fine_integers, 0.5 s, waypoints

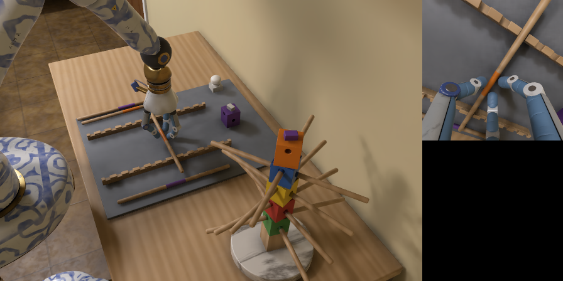R 487 157 42, 0 0 -100, 100 2 0, 22, tips 0 -19 147, 16 10 147, -16 9 147. Base. Camera 284 -680 807, 28 67 -68, 92 -38 0
48704,15702,4159,-21923,-22451,1,2206,0,-1915,14705,1635,954,14691,-1647,949,14692,0,0,0

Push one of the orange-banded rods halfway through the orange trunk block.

48663,15707,3372,-21992,-22434,-60,1823,0,-1616,14805,1335,754,14691,-1348,749,14693,4,-38,-2
